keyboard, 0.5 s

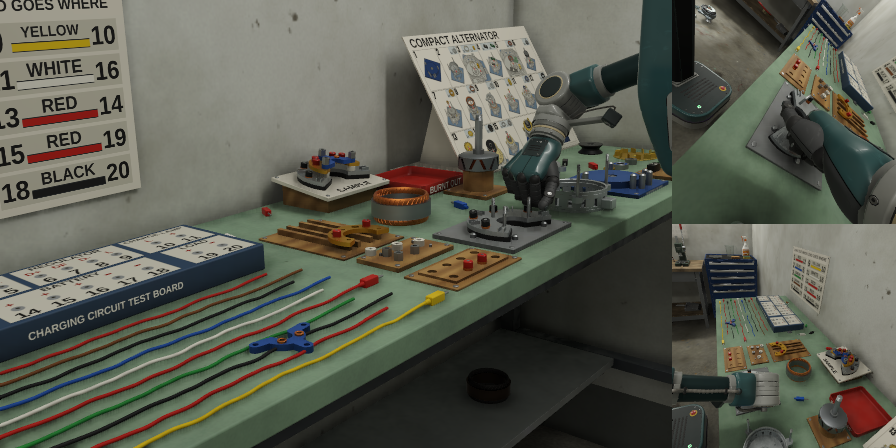R 327 367 1320, -1 100 0, -67 -1 -74, 0, tips 55 99 78, 23 47 56, 5 44 51, -12 42 47, -30 43 44. Base. Camera 368, -1 27 96, 100 4 0

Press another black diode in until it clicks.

> a1 r12 w1
